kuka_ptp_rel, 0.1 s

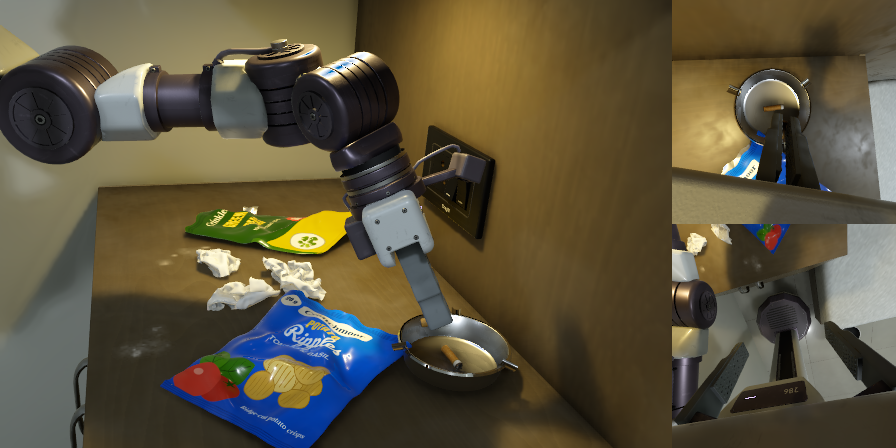R joints 139 25 -84 134 -72 49 -149, 298 -82 323, 0 0 -100, 0 -100 0, 104. L joints 57 -15 -16 47 -43 -70 47, 703 -113 46, 39 -31 -87, -37 -91 16, 7. Torso joints 683. Camera 430 -558 353, 31 87 -38, 95 -31 7

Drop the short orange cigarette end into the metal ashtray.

L: PTP_REL {A1 -0.28, A2 0.15, A3 0.25, A4 0.56, A5 -0.42, A6 -0.30, A7 0.15}
L: GRIP(6.6)
